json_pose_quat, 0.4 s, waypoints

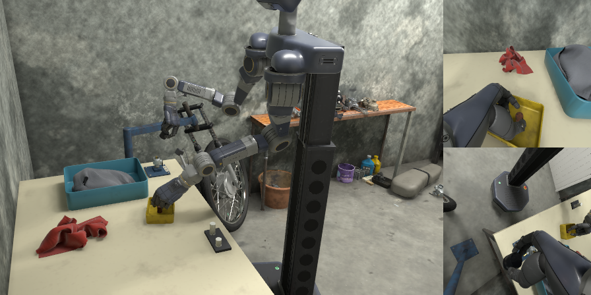R 476 -382 927, 50 -22 -84, -55 67 -50, 27, tips 15 26 124, 24 69 125, 6 68 125, -10 43 56, -22 42 51. L 486 93 826, 32 -41 -85, -78 -62 0, 14, tips 15 -26 124, 15 -67 125, 6 -44 65, -10 -42 58, -22 -41 53. Base. Camera 401 1377 1602, -10 -91 -39, -99 10 3
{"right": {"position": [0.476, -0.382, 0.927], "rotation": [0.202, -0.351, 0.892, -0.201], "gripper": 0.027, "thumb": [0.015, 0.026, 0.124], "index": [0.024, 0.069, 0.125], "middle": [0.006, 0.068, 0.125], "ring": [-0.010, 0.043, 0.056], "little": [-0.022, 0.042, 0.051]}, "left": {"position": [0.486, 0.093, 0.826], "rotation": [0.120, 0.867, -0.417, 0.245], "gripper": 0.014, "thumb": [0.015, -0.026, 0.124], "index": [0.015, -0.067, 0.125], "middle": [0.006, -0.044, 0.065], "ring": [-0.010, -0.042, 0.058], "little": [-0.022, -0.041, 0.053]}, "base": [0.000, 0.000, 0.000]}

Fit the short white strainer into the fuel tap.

{"right": {"gripper": 0.013, "thumb": [0.019, 0.053, 0.115], "index": [0.022, 0.055, 0.121], "middle": [0.006, 0.056, 0.120], "ring": [-0.011, 0.042, 0.056]}, "left": {"position": [0.466, 0.109, 0.873], "rotation": [0.109, 0.883, -0.383, 0.248], "gripper": 0.015, "index": [0.015, -0.068, 0.125], "middle": [0.006, -0.044, 0.073], "ring": [-0.010, -0.040, 0.064], "little": [-0.022, -0.040, 0.058]}}
